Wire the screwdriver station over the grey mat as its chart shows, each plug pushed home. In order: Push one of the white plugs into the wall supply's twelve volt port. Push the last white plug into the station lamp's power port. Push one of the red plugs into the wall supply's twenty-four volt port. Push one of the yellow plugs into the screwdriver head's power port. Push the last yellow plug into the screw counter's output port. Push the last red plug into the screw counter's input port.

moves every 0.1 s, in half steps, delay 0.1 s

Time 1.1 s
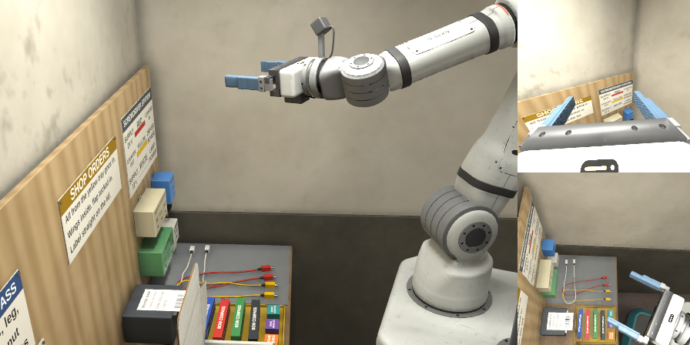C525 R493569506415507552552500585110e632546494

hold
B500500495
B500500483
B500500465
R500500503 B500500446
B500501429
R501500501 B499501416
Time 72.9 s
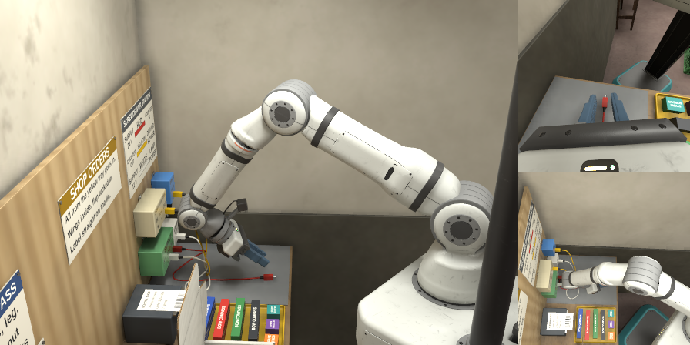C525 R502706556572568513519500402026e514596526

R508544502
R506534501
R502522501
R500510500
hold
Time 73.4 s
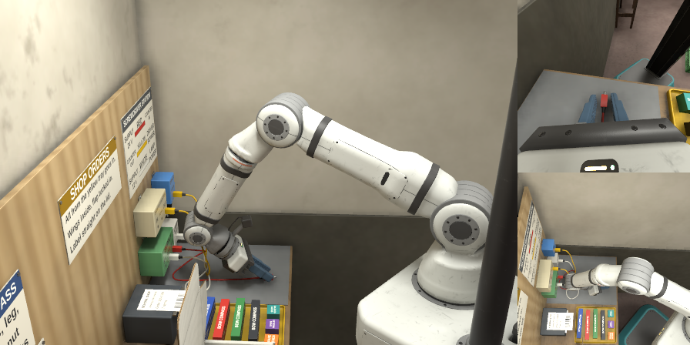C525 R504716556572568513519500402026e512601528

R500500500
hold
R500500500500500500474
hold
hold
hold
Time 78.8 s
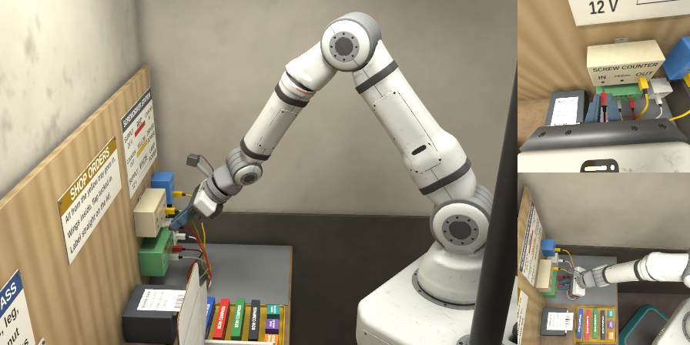C525 R446670543426567505506500600011e542559517

R482498500
R482498500
R484500501
R486500502
R484500501
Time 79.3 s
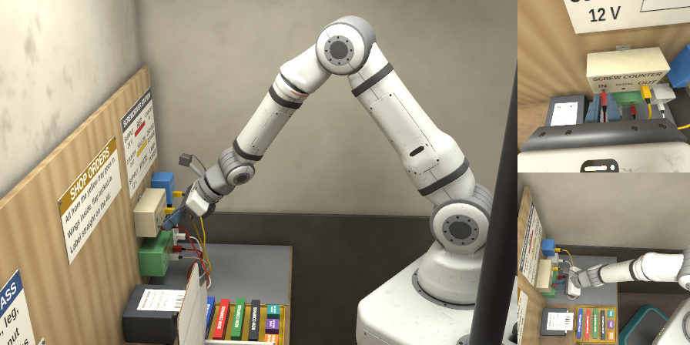C525 R442670543426567505507500600011e540560517

R481500502501500503500
R479500501
R475500501
R472500502
hold
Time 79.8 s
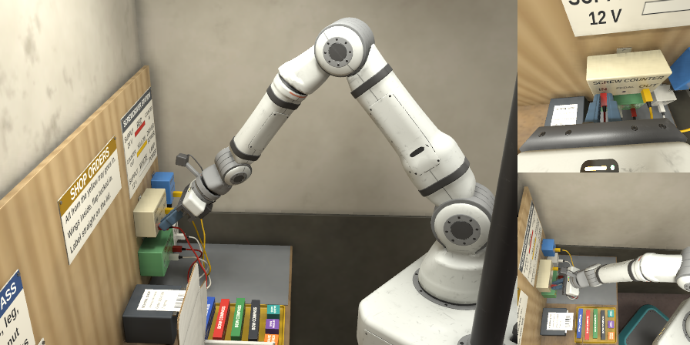C525 R440670543426567505507500600011e539561517

hold
R488500501
R498500499
R500500500
R503500499
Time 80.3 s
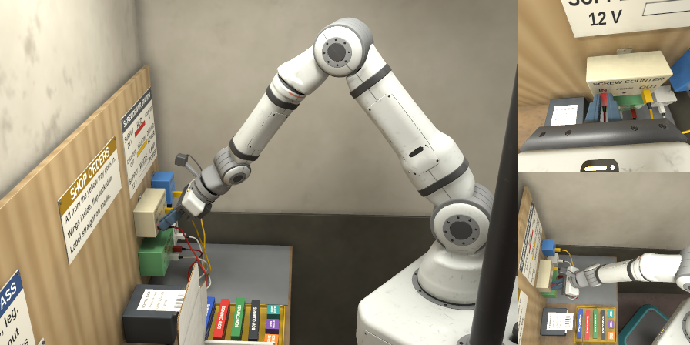C525 R440670543425566505507500600011e540561517

hold
hold
R503500499500500500519
hold
hold
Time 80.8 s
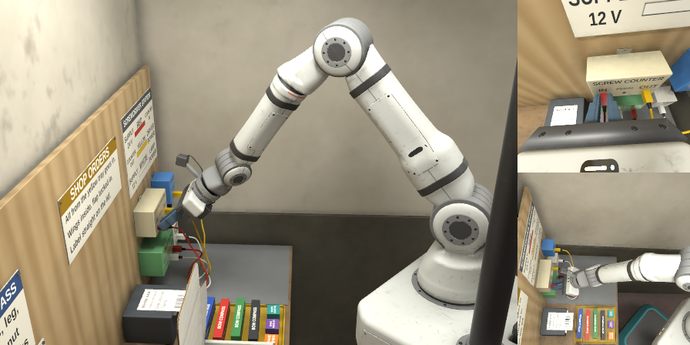C525 R440670543425566505507500600014e540561517

hold
hold
hold
R507490499
R518476500
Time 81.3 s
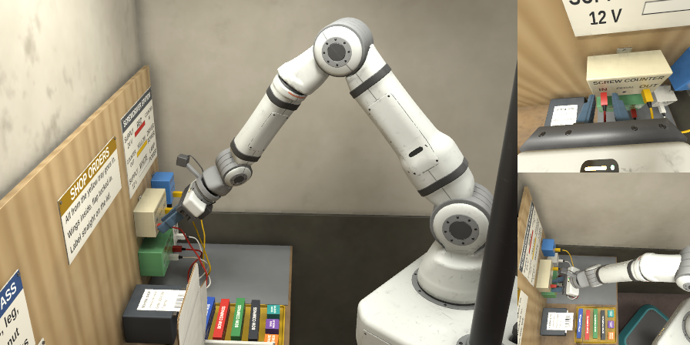C525 R441670543425566505507500600030e541560516

R534456499
R548436497
R555428496
R555428496
R546440496
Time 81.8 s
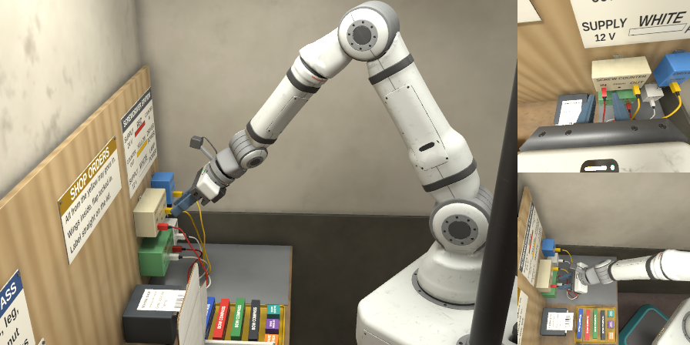C525 R452655542425566505507500600030e557549511

R533456496
R519474498
hold
hold
hold
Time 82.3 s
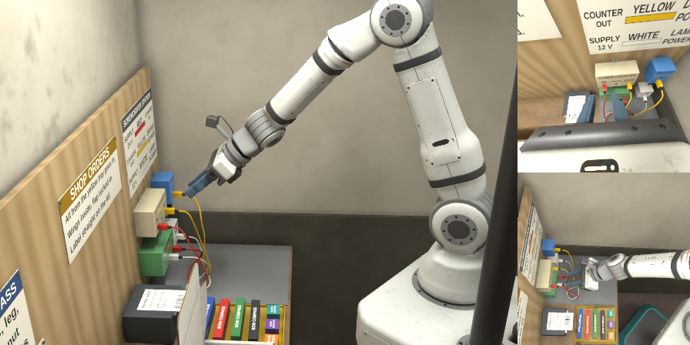C525 R458647542425566505507500600030e564546509

hold
hold
hold
hold
hold
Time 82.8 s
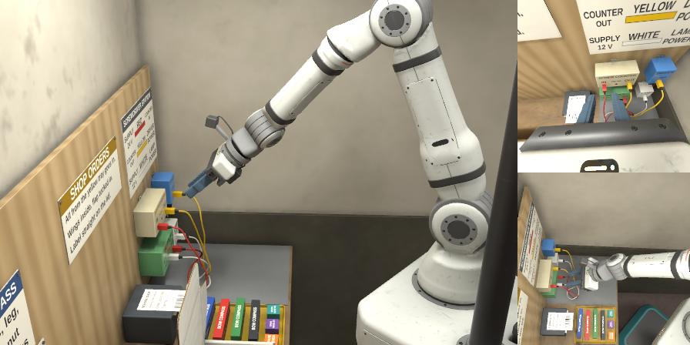C525 R458647542425566505507500600030e564546509

hold
hold
hold
hold
hold
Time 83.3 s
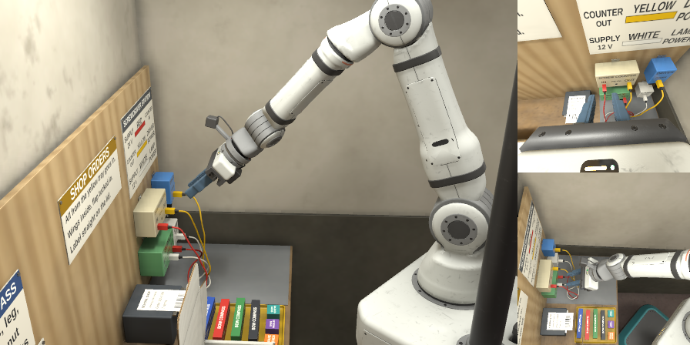C525 R458647542425566505507500600030e564546509

done
